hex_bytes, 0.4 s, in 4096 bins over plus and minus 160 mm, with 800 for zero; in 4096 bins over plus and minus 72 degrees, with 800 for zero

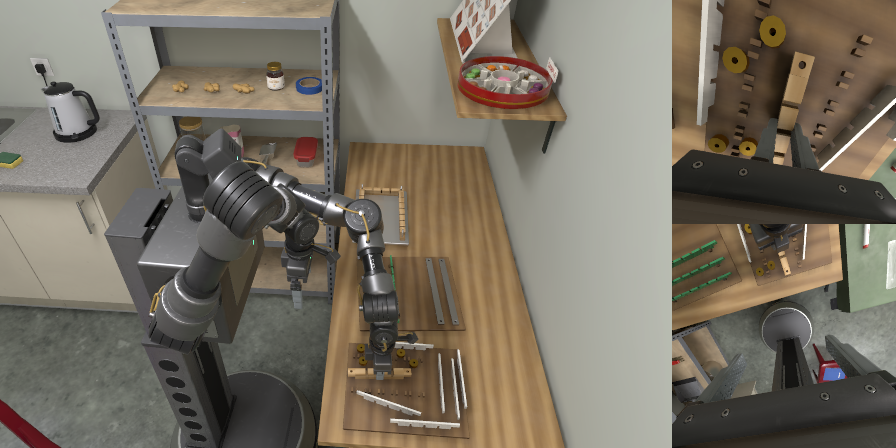R -91 936 832, 0 100 0, -12 0 -99, 110. L 114 1236 775, 0 100 0, -1 0 -100, 20. Base. Camera 1268, -1 66 75, 100 1 0

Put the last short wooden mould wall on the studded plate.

8008008008008008000008027BF664800800800FFF800800800
